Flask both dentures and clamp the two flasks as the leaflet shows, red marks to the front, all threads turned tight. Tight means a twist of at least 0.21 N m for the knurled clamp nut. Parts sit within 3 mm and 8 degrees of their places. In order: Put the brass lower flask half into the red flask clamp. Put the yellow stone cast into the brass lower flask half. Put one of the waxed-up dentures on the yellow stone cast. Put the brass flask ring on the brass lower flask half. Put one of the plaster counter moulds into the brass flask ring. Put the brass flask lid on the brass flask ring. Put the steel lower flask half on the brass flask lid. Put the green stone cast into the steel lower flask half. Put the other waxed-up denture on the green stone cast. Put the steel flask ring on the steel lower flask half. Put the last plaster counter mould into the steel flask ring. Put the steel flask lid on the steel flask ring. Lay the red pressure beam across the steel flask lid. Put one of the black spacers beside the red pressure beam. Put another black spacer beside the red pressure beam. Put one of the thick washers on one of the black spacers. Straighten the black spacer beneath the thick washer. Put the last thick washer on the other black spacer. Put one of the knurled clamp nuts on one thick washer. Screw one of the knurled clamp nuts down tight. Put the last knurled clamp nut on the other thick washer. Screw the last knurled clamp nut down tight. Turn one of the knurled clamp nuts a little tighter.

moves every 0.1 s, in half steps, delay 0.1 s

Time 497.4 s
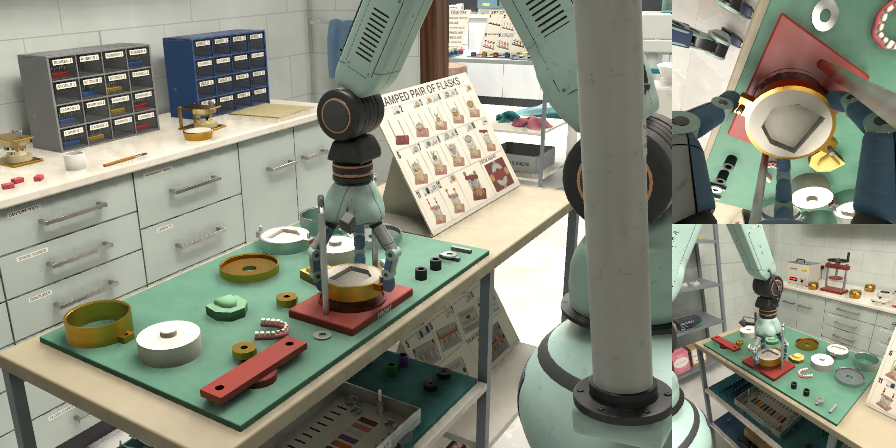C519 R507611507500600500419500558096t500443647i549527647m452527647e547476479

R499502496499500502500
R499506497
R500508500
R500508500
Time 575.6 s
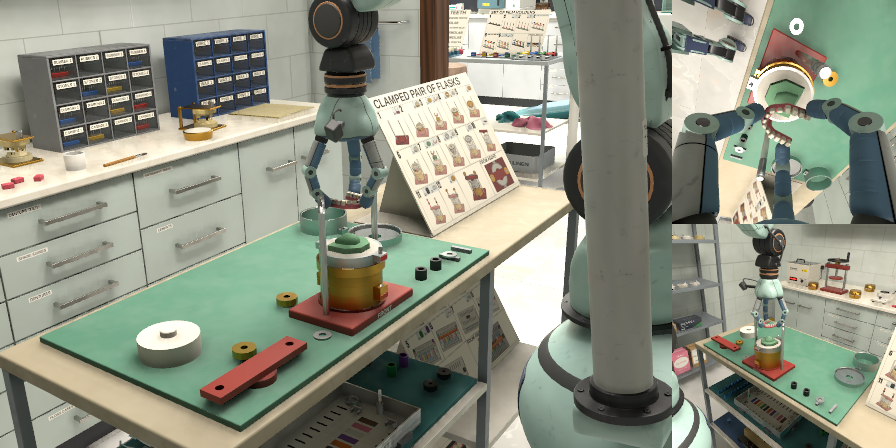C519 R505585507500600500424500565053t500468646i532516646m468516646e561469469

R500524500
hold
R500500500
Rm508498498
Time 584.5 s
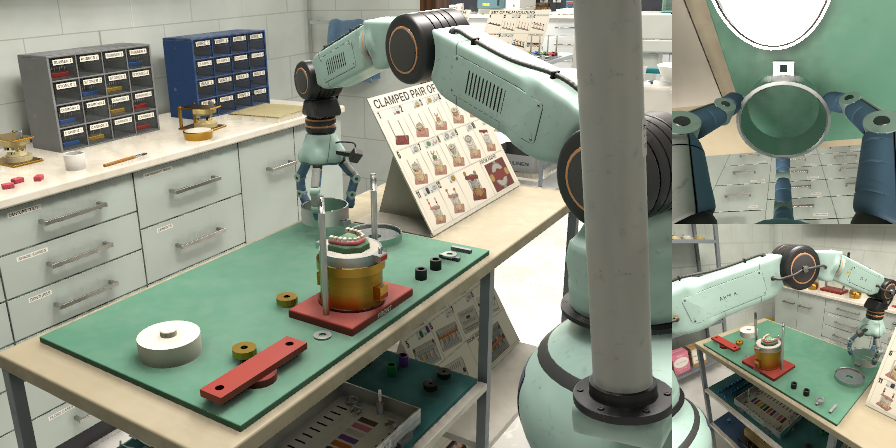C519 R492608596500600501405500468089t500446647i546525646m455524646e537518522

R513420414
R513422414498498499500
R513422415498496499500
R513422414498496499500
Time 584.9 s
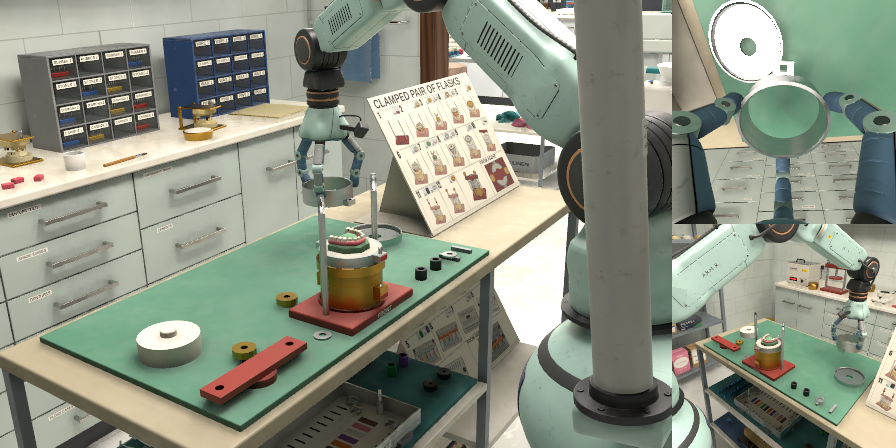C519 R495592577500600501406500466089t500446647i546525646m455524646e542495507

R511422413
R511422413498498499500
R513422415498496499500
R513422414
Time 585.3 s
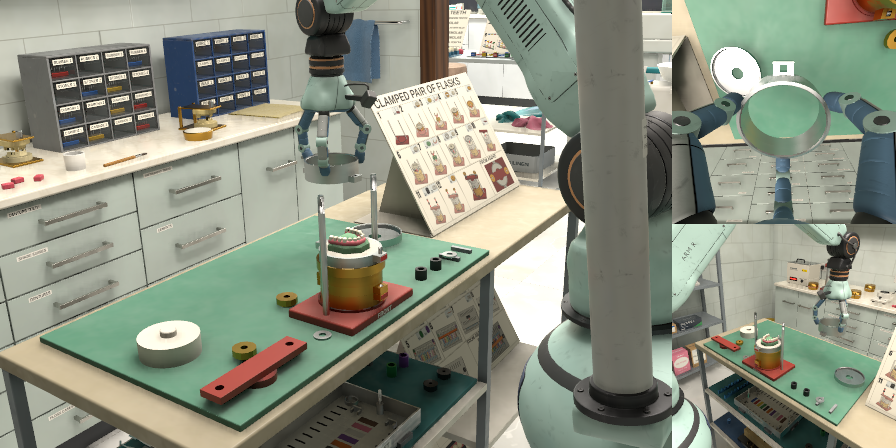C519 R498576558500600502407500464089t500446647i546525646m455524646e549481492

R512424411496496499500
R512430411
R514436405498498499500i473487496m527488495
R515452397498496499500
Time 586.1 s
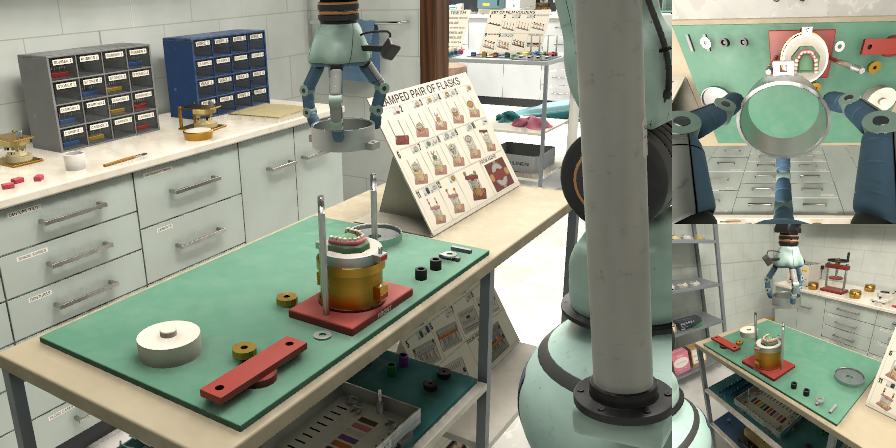C519 R504558517500600501409500459089t500446647i547525647m455525646e569466464

R505592455
R501600479498498499500
R500594494
R501574498i472488495
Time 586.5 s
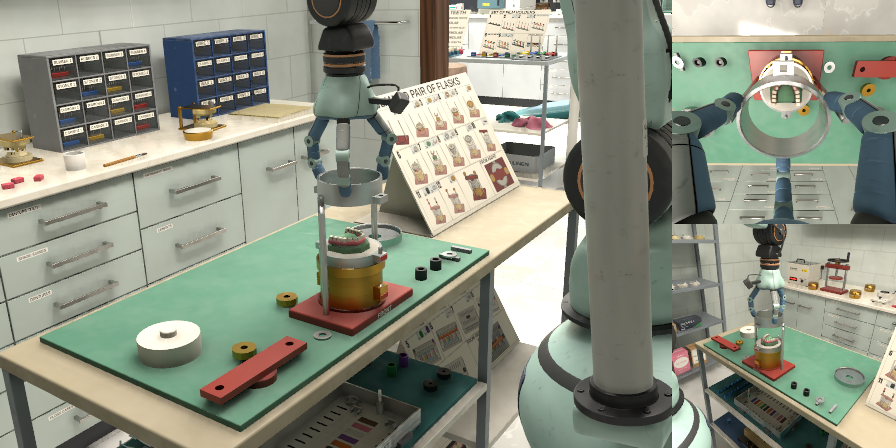C519 R505578508501600501409501458089t500446647i547525647m455525646e563468467

R500550500
R500522500
hold
hold
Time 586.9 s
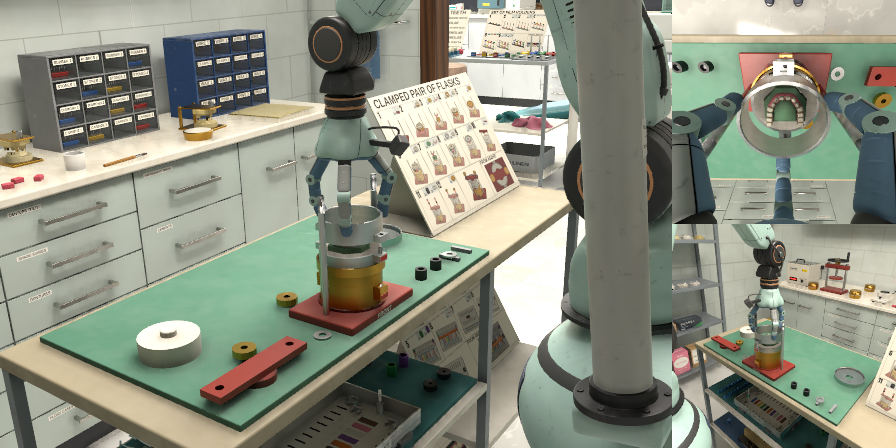C519 R505588508500600500409501458089t500446647i546526647m455525646e560469470

hold
R499502497499502502500
R499504497
R498506499
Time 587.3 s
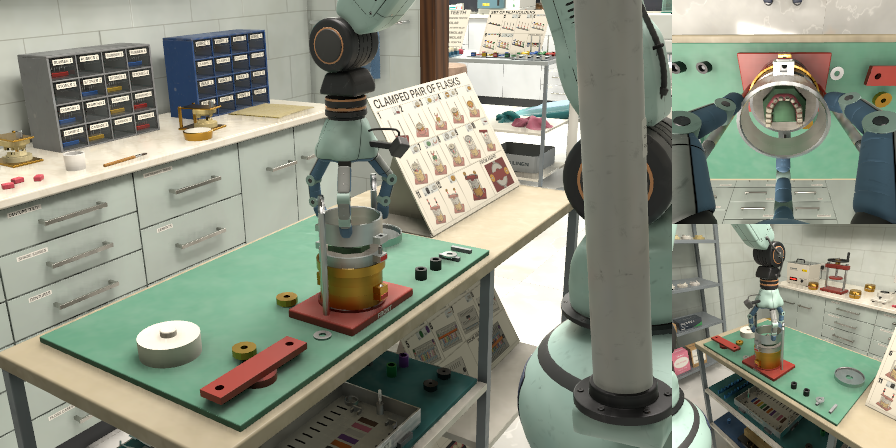C519 R505588507500600500409500459089t500446647i546526647m455525646e560469470

R500508500
R500508500
R500508500
R500508500
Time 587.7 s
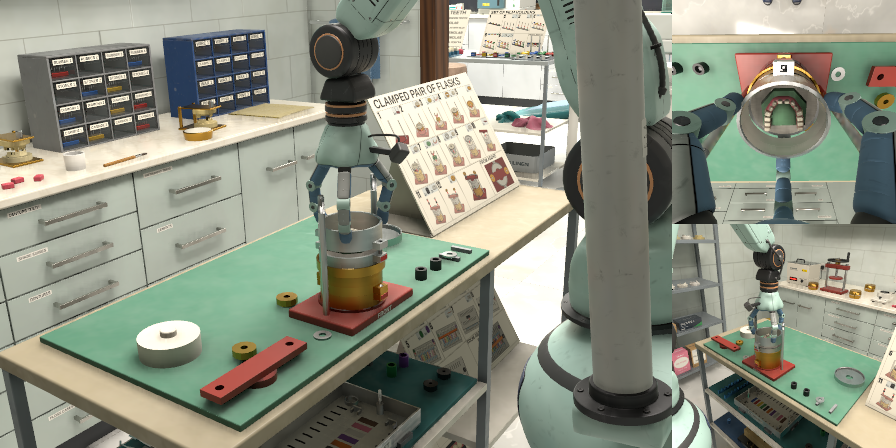C519 R505590507500600500409500459089t500446647i546526647m455525646e558470471

R500508500
R500508500
R500508500
hold
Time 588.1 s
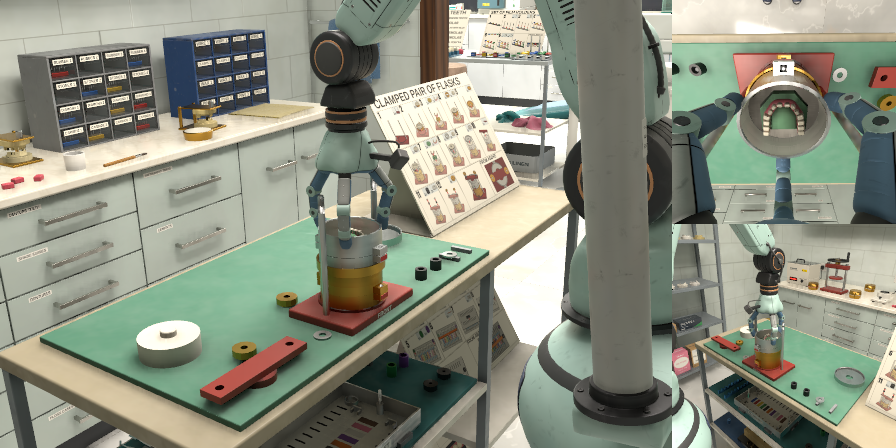C519 R505592507500600500409500459089t500446647i546526647m455525646e557470471

R500498500
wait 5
R500500500t500516499m526489496
Rt500511501i479492498m520492498
Rt500497503i494499503m505500503
Rt500482502i513509503m491507503
Rt500475500i520512501m477515500
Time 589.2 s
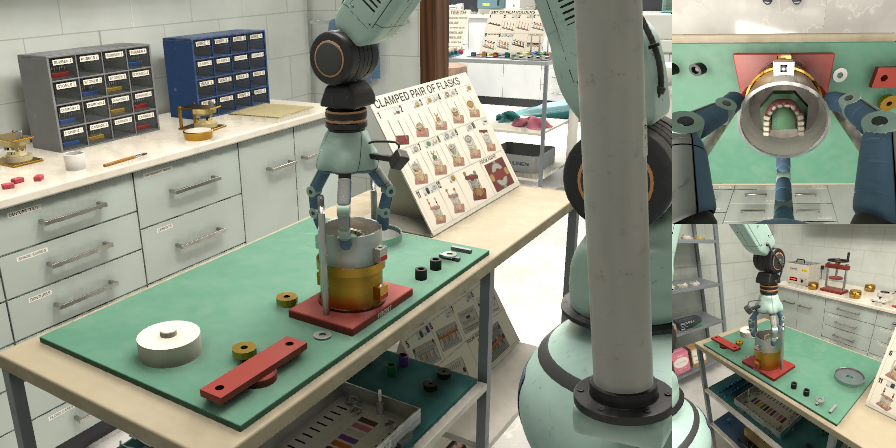C519 R505592507500600500409500459096t500441649i548528649m454527649e557470471

Rt500478497i519511498m478512498
Ri515508496m484508497
Rt500495499m492504498
Rt500499500
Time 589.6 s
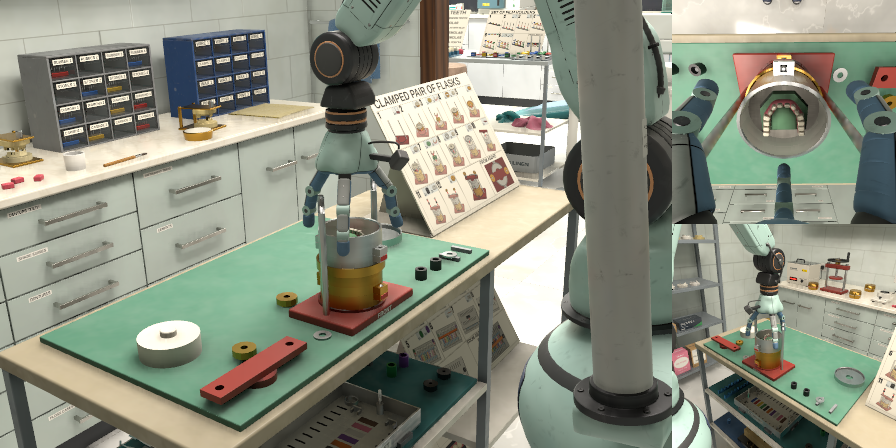C519 R505592507500600500409500459142t500419647i569540647m431539647e557470471

Rt500499500
R500498500t500504500i496497500m504498500
R501482498t500513500i489494500m511494500
R501460498t500512500i489494500
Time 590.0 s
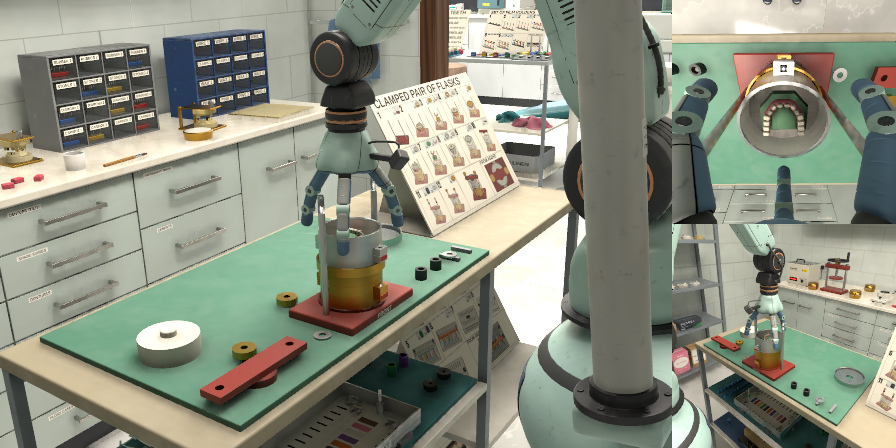C519 R505591507500600500409500459137t500424647i566538647m434538647e558470471

R500432500t500509500i490494500m509495500
R498410499t500505500i490494500m509495500
R486400493t500505500i490494500m510494500
R470404483t500505500i490494500m509495500
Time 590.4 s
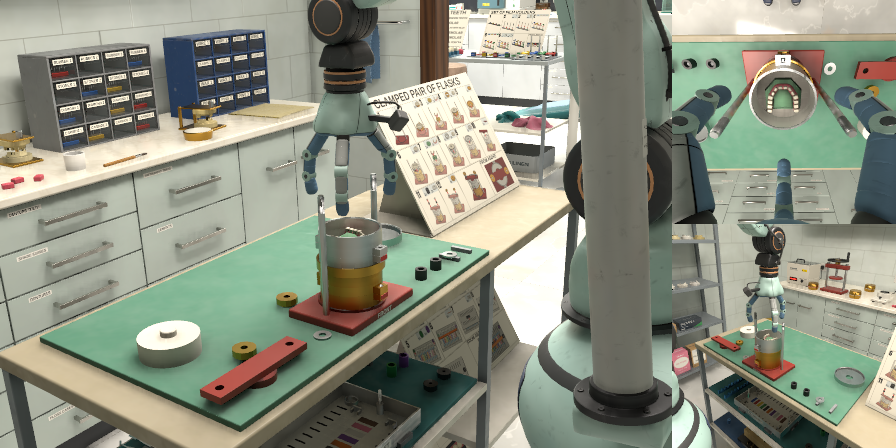C519 R504573507499600500409499459110t500435647i553530647m446531647e566467465

R441438469t500507500i490494500m509495500
R417478458t500507499i490494500m510494500
R406512452t500508499i490494498m510494499
R406534452t500508500i490494494m510494497
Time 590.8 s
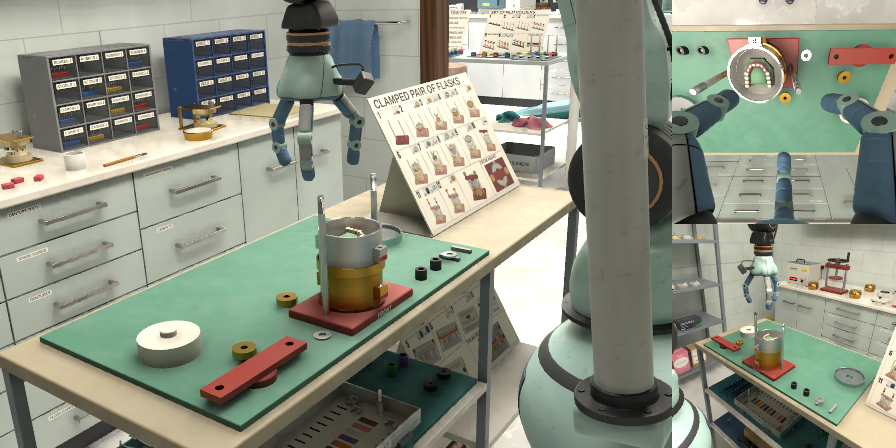C519 R488566499500600501409500459086t500443647i541523646m457525647e561468465

R408550453t500509500i490494490m510494492
R414558455t500509500i489494488m512493487
R418564456499498502500t500511496i490494491m511494489
R420568457t500512491i491495495m510495493
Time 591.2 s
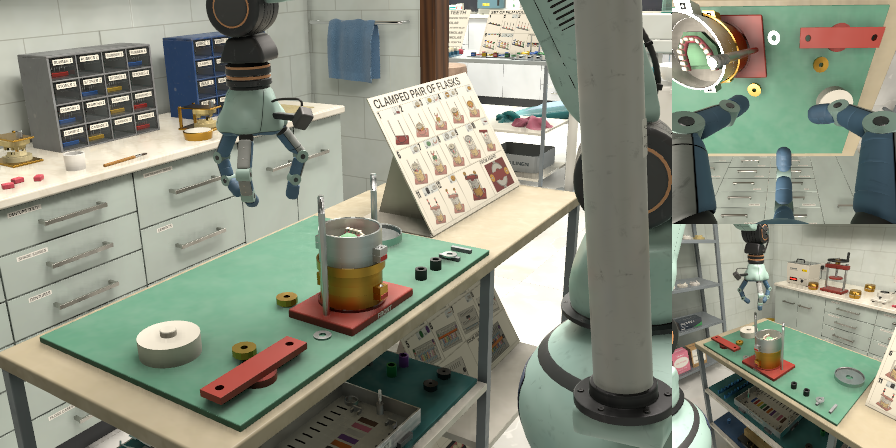C519 R469577489500600500409501459057t500455646i527516634m472516635e544475468

R419570459t500512489i497499499m503498498
R419570459t500513490i497499500m504498499
R420570457t500510494
R423570458t500507497
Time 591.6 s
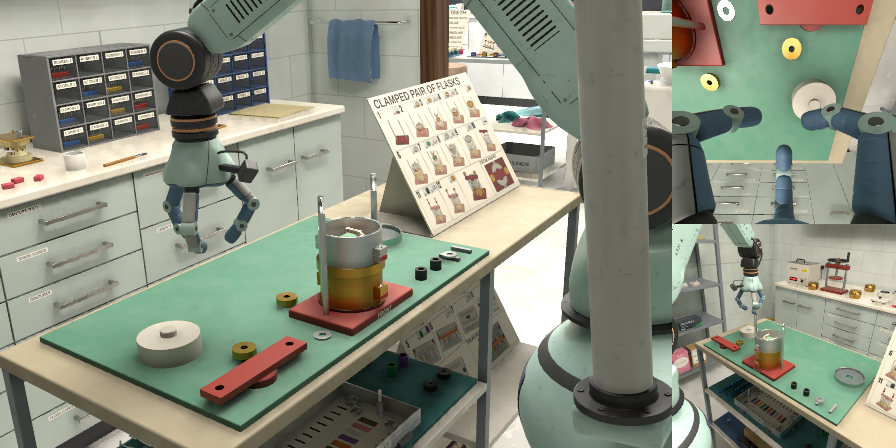C519 R452592480501600500409501459039t500471634i523513633m477514633e526486467

R435576467t500497503i496497498m504498498
R453580477t500493503i500499500m501499500
R475570487t500499499
R492552497t500503497i501501501
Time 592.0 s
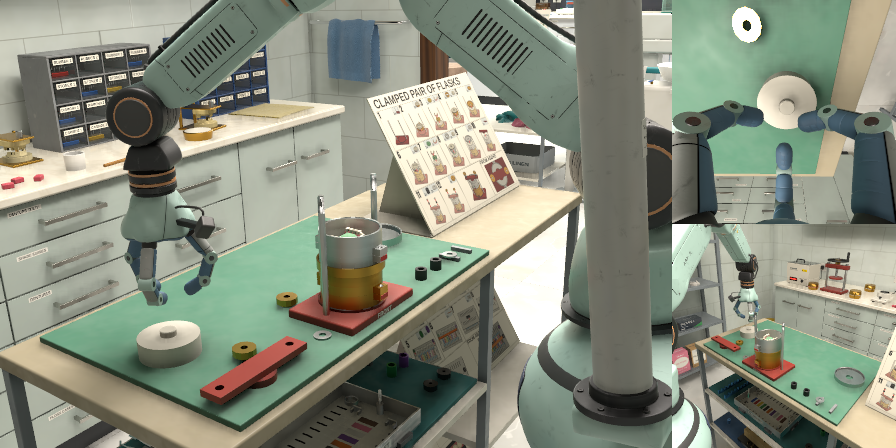C519 R442607474500600500409500459038t500468635i521512632m479512632e514498466

R500528500
Rt500504499
hold
hold
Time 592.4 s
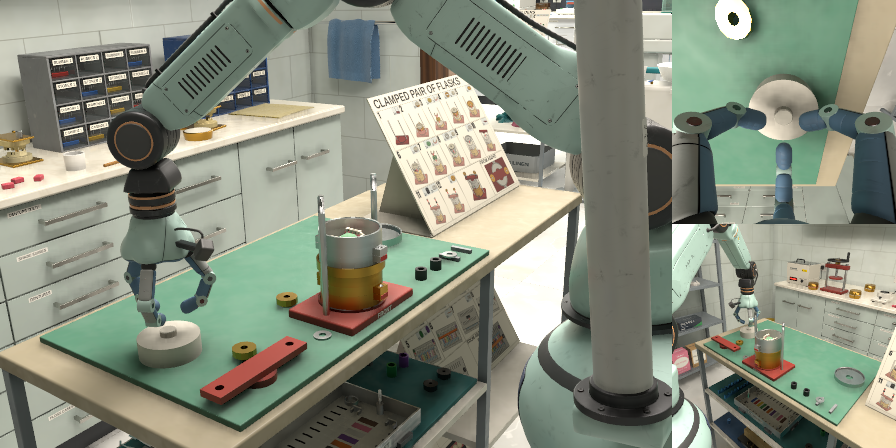C519 R442611474500600500409500458035t500473633i522513633m479512632e513499466

R501516503t500501500
R501532504498500499500
R499538504
R499532502
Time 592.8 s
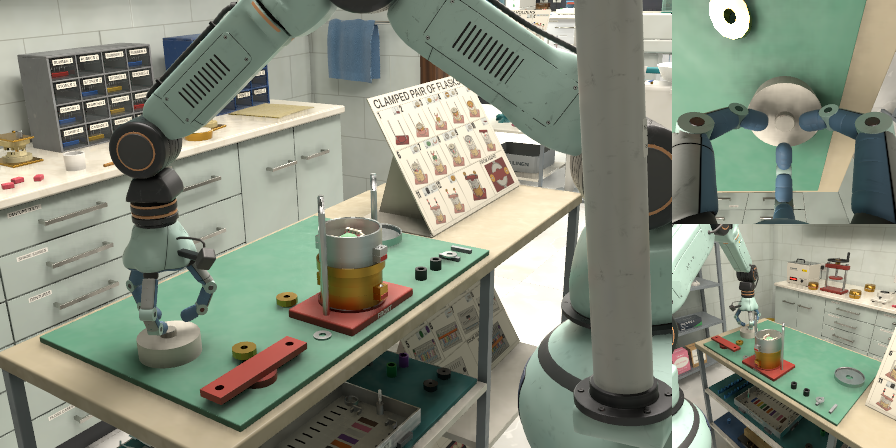C519 R442616475500600499409500458035t500474633i522513633m479512632e511502467

R500518500
hold
hold
Rt500512500i490494500m510494500
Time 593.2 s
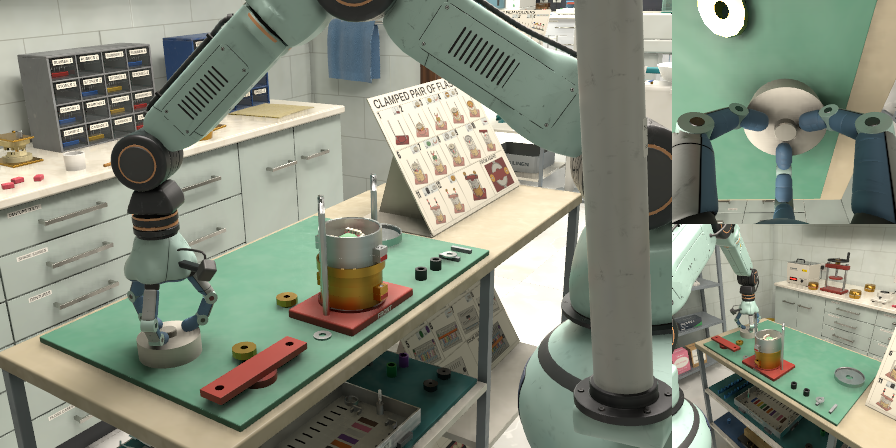C519 R442618475500600499409500458034t500474632i522513633m479512632e510503467

hold
Rt500511500i490494500m510495500
Rt500497500i501500500m502499500
Rt500500497i495497496m505497496
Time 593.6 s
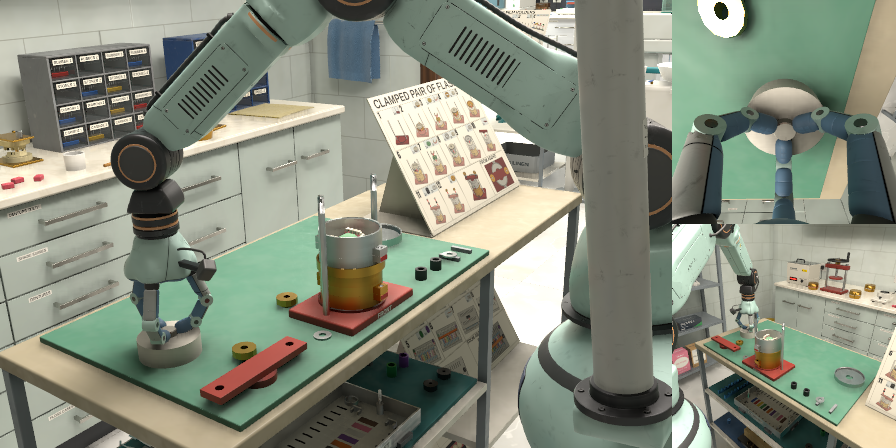C519 R442618475500600499409499458019t500483634i516509634m485508634e510503467

Rt500504495i490494492m509495492
Rt500508494i486492490m513493490
Rt500507496m512494492
R504490501i488494492
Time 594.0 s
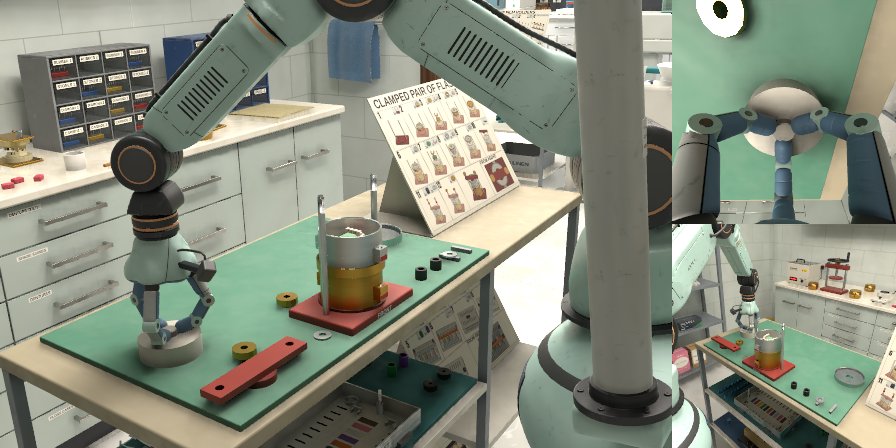C519 R442618475500600499409500459017t500483631i515508632m486507632e510503467

R508470503
R521446512
R543428523
R559418531
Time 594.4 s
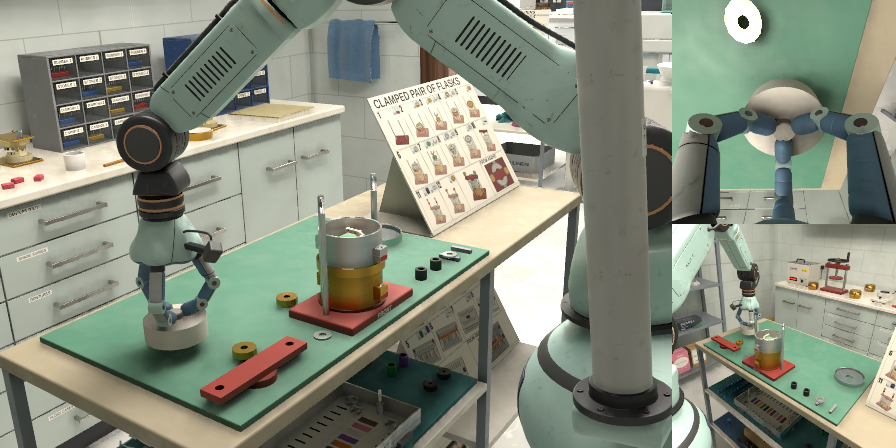C519 R447608478500600500409499459017t500483631i515508632m486507632e517495468

R567414534501500498500
R568412535
R568410535
R568412535
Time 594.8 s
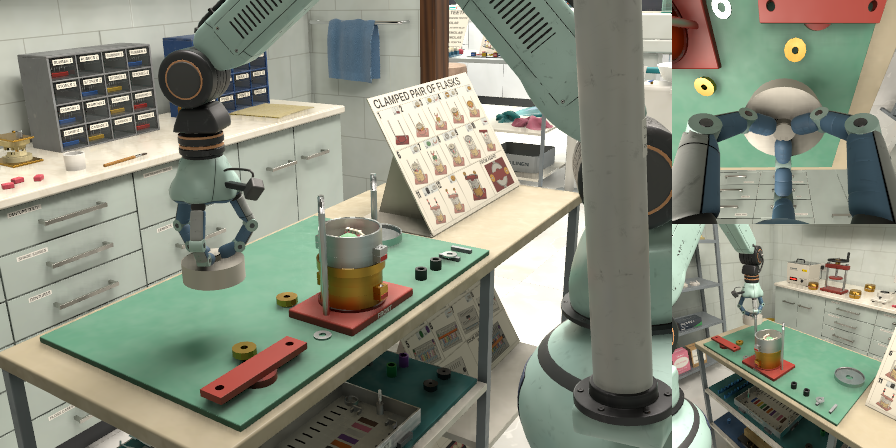C519 R461589485499600500409499458017t500483631i515508632m486507632e534481469

R568412535501500498500
R568412536
R570412537
R573414538
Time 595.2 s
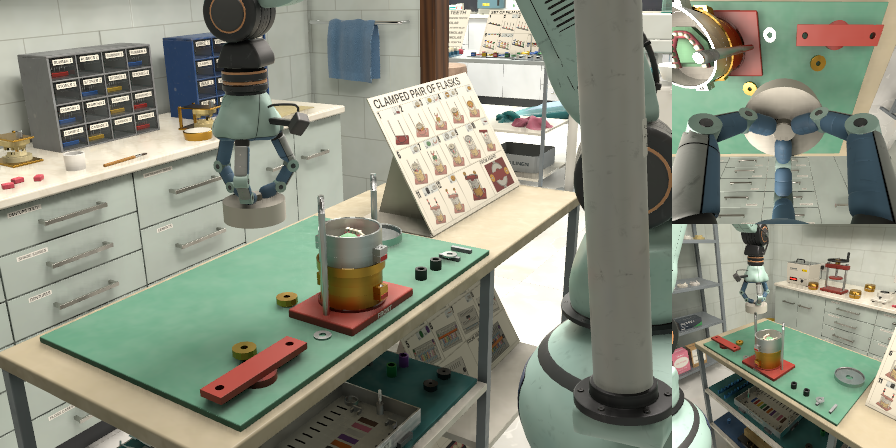C519 R476570493499600500409499458017t500483631i515508632m486507632e551472467

R577422540
R582440544
R592468547
R586510545
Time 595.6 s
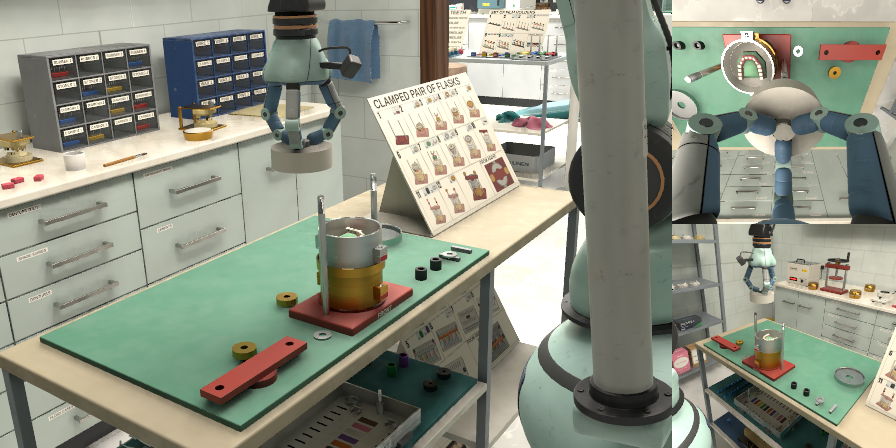C519 R494558502499600500409499459017t500483631i515508632m486507632e567466463

R572556538
R546588525
R521598514
R509588505
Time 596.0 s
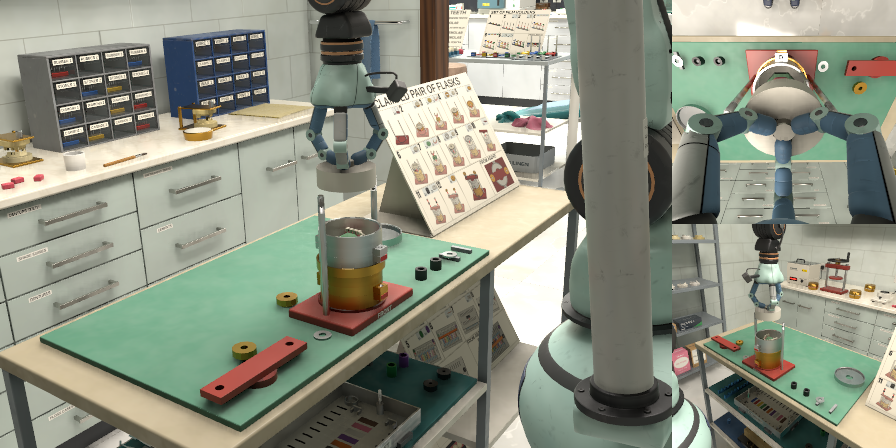C519 R505574507500600499409500459017t500483631i515508632m486507632e566467465

R502564501
R500538500
hold
R500502500
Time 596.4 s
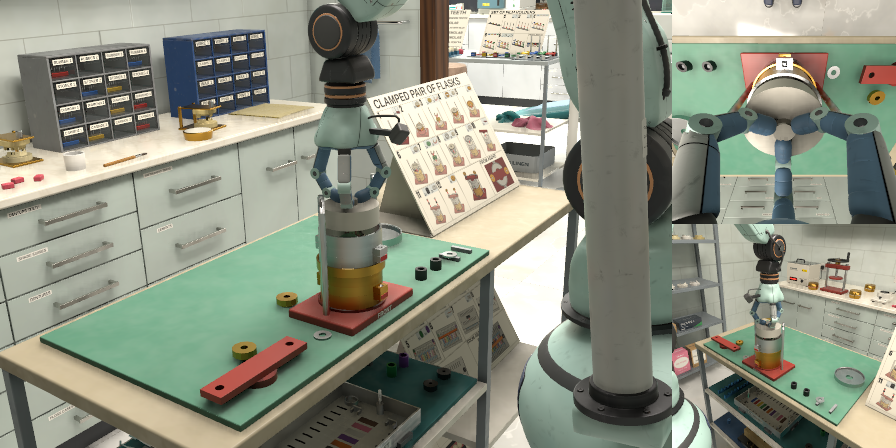C519 R505584507500600500409500459017t500483631i515508632m486507632e562468468

hold
hold
R500500500
R500504500502500501500
R500506500
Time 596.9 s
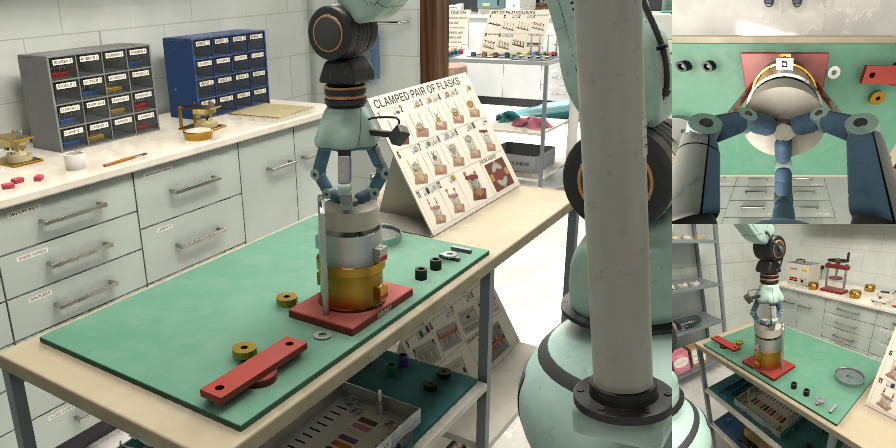C519 R505584507500600500409500458017t500483631i515508632m486507632e562468468

R500508500
R500510500
R500510500
R501510498
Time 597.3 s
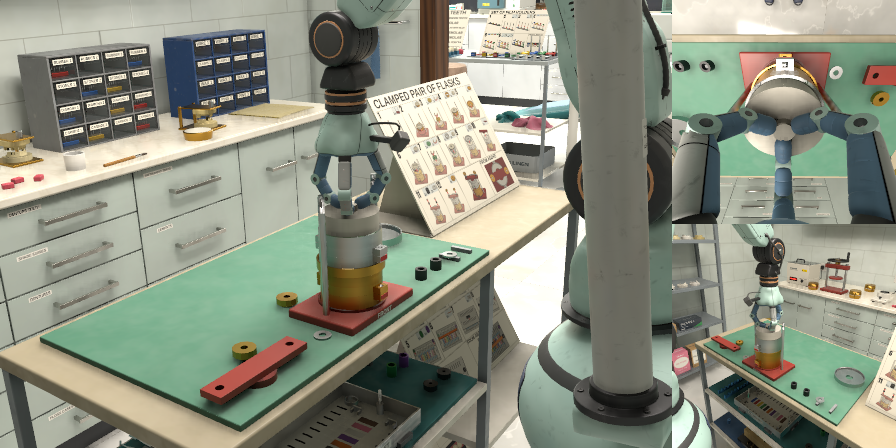C519 R505586507500600501409500458017t500483631i515508632m486507632e561469469

R501510498
R500510500
R500512500
R500512500
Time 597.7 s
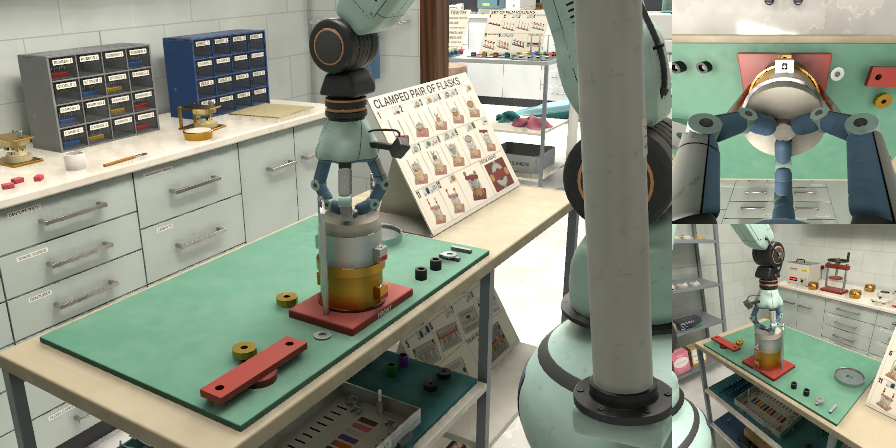C519 R505589507500600501409500458017t500483631i515508632m486507632e559469470

R500510500
R500512500
R500498500
R500498500t500508495i487495492m511496494
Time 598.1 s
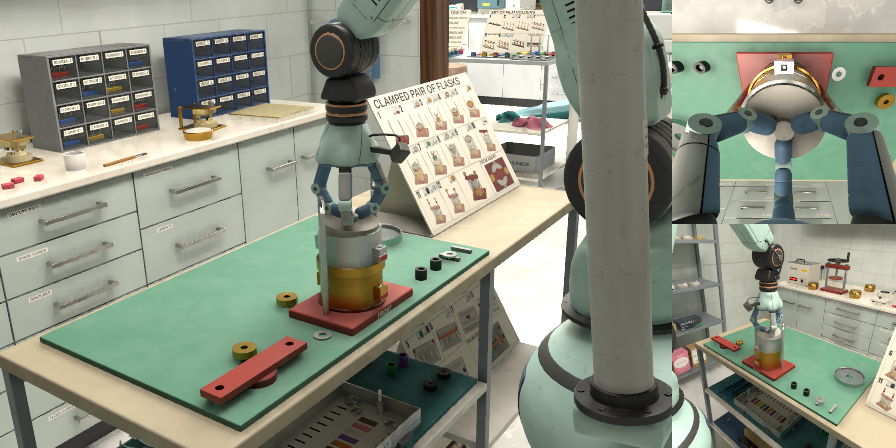C519 R505589507499600501409500459017t500483631i515507632m486507631e559469470

hold
hold
R500500500
hold
R500498500
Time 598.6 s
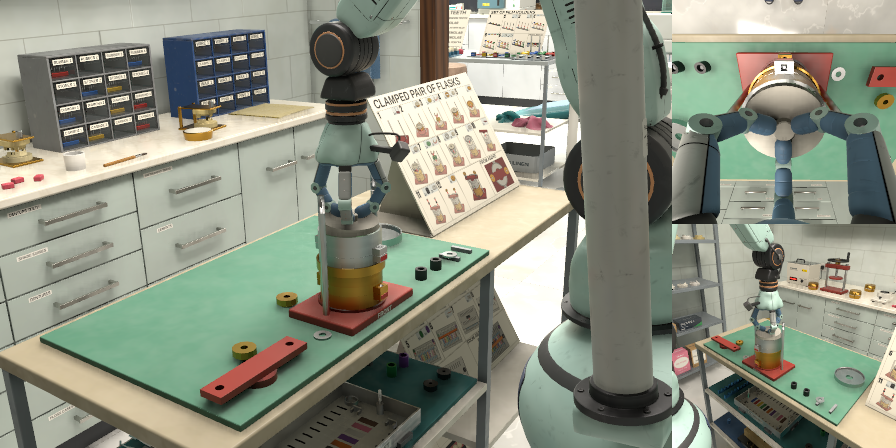C519 R505589507500600501409500459017t500483631i515508632m486507631e559469470

R500490500
R500484500
R501488498
R500494500
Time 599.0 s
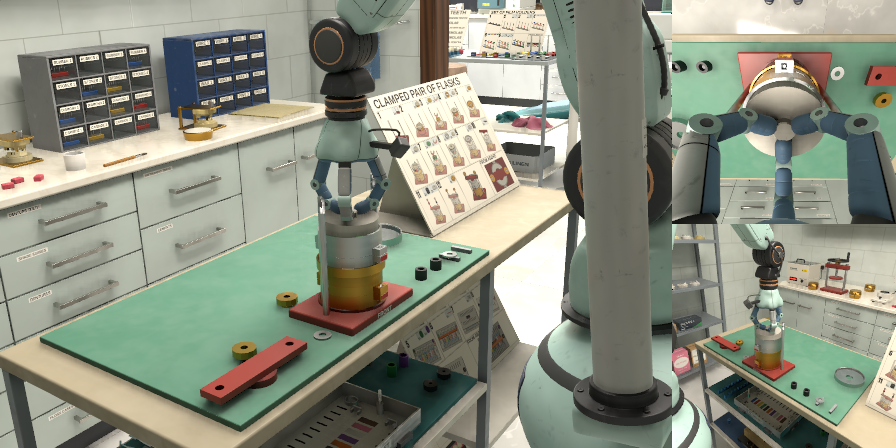C519 R505587507500600501409500459017t500483631i515508632m486507632e560469469

R500498500
hold
R500500500498500499500
R499502502497500497500
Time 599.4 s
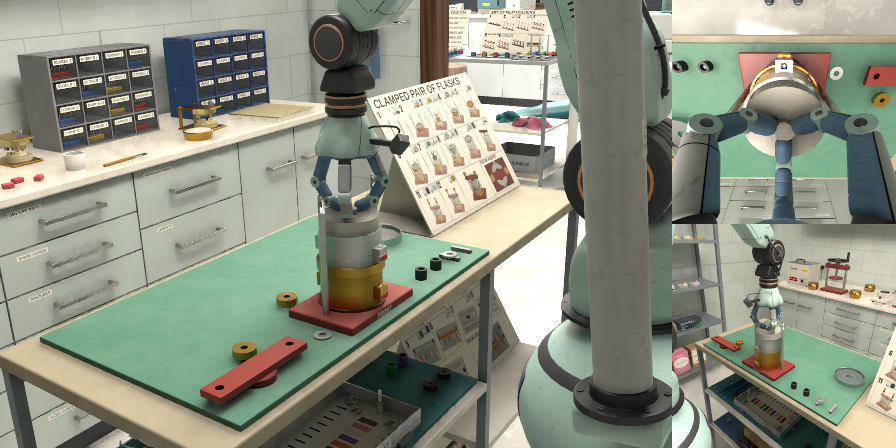C519 R505587507500600501409500458017t500483631i515508632m486507632e560469469

R499506502496500494500
R499508502
R499508502
R500508500
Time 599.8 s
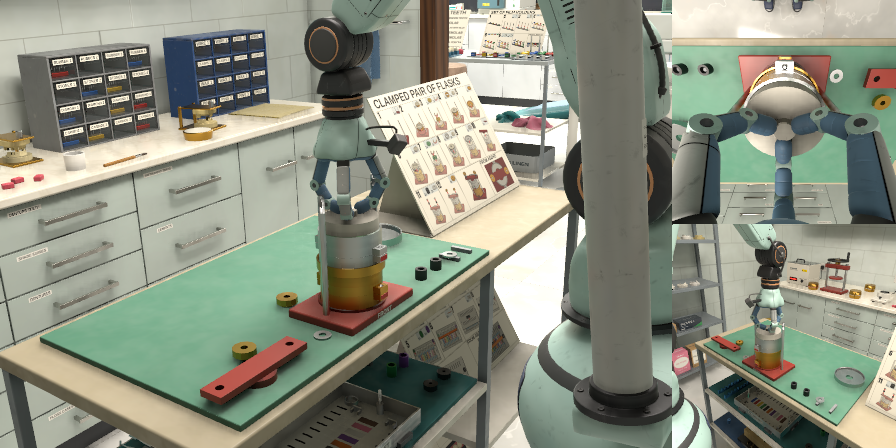C519 R505588508503600498409502458017t500483631i515508632m486507632e558470471

R501510498
R500510500
R500510500
R500508500
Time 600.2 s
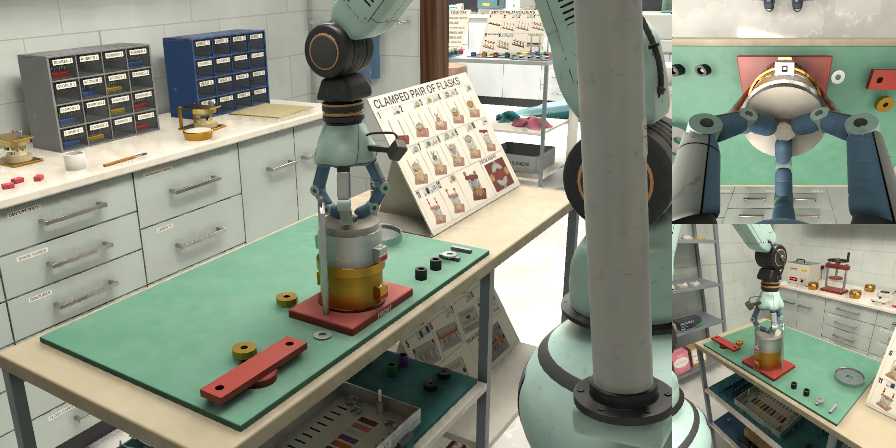C519 R505590508503600498409502458017t500483631i515508632m486507632e557470472

R500508500
R500508500
R500510500
R500510500
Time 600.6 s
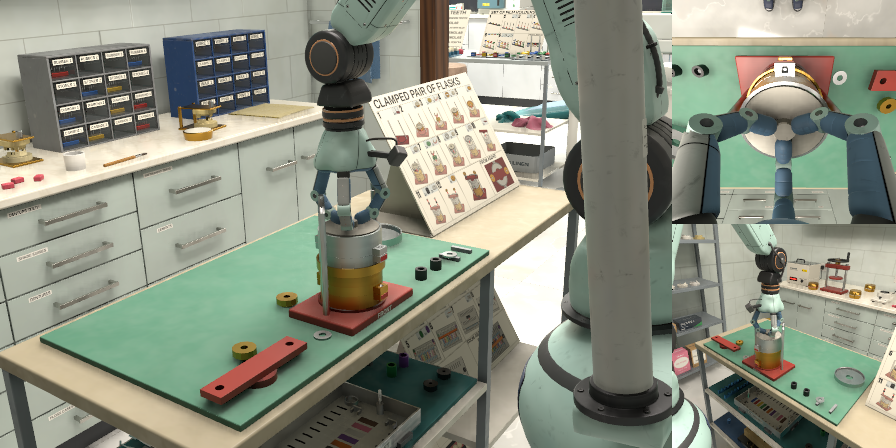C519 R505592508503600498409502458017t500483631i515508632m486507632e556471472

R500508500
R500504500
hold
hold
R500500500
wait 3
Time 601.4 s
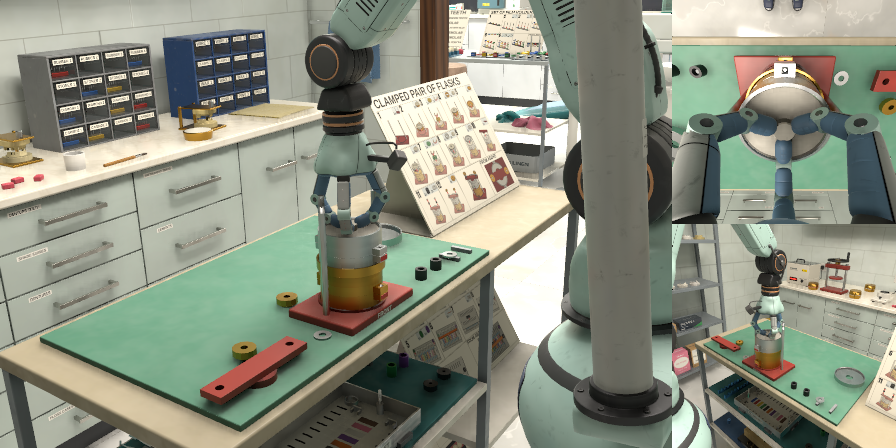C519 R505593508503600498409502458018t500483631i516509632m486508632e555471473

Rt500504498i492497496m507497496
Rt500501499i498499499m501499499
Rt500498500i501501500m499501500
Rt500496500i503502500m497502500
Rt500492501i507504500m492505500
Rt500486502i513507500m486509500
Rt500489502i510506500m489507501
Rt500494501m492505501
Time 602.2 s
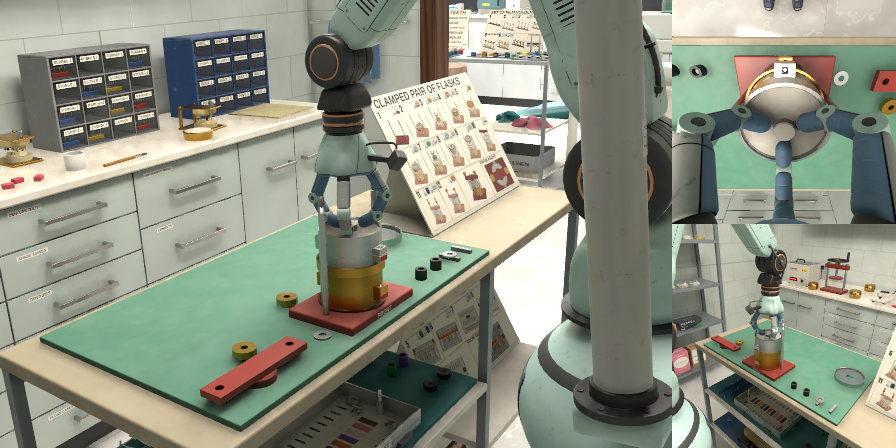C519 R505593508503600498409502458039t500472633i524514632m477513632e555471473

R500494500t500498500i502501500m496503500
R500476500m497502501
R500450500i499500500m499500500
R500422500m501499500
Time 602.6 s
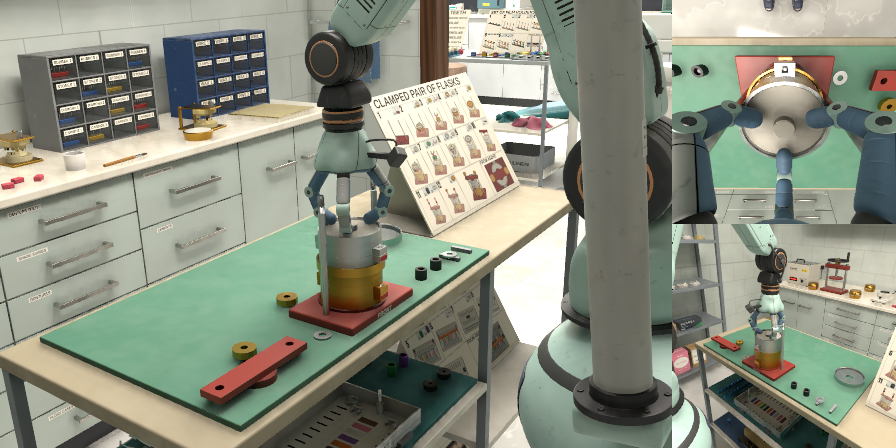C519 R505590508503600498409502458049t500468633i528516632m471517632e558470470

R502406505
R504398520500500500500
R508410545
R512446576500500500500
